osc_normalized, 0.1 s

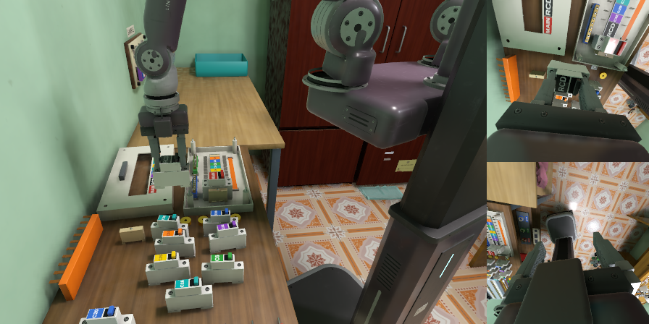R 387 -143 371, 0 0 -100, 0 -100 0, 94. L 191 516 170, -1 -1 -100, -32 -95 1, 44. Base. Camera -372 630 502, 75 -40 -52, -46 -89 2

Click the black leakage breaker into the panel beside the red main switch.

[0.000, 0.000, 0.000, 0.000, 0.000, 0.000, -1.00, 0.071, -0.128, 0.008, 0.000, 0.001, -0.007, 0.26, 0.000, 0.000, 0.000]
